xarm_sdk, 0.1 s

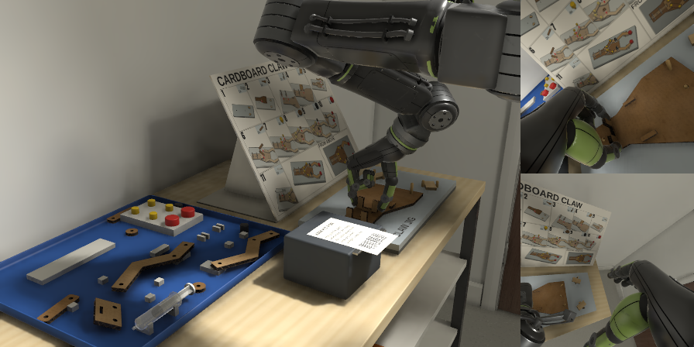R 422 61 361, 0 0 -100, 100 0 0, 96, tips 15 -12 123, 21 106 124, 4 106 125, -13 107 122, -28 104 102. L 427 191 46, -1 1 -100, -76 -65 0, 22, tips 15 -22 124, 15 -73 125, 7 -45 62, -10 -43 56, -22 -42 51. Base. Camera -465 675 450, 90 -28 -33, -29 -96 0
right.set_servo_cartesian([422.4, 61.1, 360.8, -179.9, 0.1, 90.0])
right.set_gripper_position(850)
right.move_thumb(14.9, -12.0, 123.1)
right.move_index(21.1, 105.6, 124.2)
right.move_middle(3.9, 106.3, 125.3)
right.move_ring(-12.6, 106.7, 121.6)
right.move_little(-28.2, 104.3, 102.2)
left.set_servo_cartesian([427.4, 191.5, 46.2, -180.0, 0.8, -49.1])
left.set_gripper_position(192)
left.move_thumb(15.3, -22.4, 124.0)
left.move_index(14.7, -72.7, 125.1)
left.move_middle(6.7, -45.4, 62.5)
left.move_ring(-10.1, -42.5, 55.9)
left.move_little(-22.0, -41.8, 50.6)
base.move(0.0, 0.0, 0.0)

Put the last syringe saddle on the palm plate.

right.set_servo_cartesian([422.2, 61.4, 360.8, -179.9, 0.1, 90.0])
left.set_servo_cartesian([427.4, 192.5, 44.5, -180.0, 0.7, -49.1])
left.set_gripper_position(58)
left.move_thumb(15.9, -31.3, 122.3)
left.move_index(16.5, -63.0, 123.3)
left.move_middle(6.8, -44.6, 63.0)
left.move_ring(-10.6, -42.0, 56.5)
left.move_little(-21.5, -41.9, 50.9)
base.move(0.0, 0.1, 0.0)
